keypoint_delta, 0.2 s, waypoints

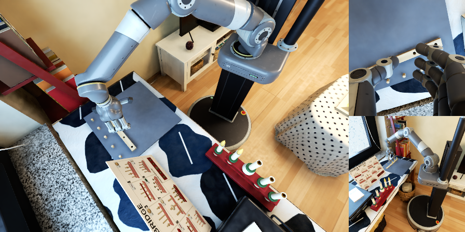R -290 684 367, 3 100 2, 26 1 -96, 30, tips 0 -28 176, 30 24 178, 0 25 178, -30 24 178. Base. Camera 831, -4 87 50, 100 4 0

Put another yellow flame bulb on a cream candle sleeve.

R433541526486500487502499503t500500500i500499500m500500500r500500500 B500500500
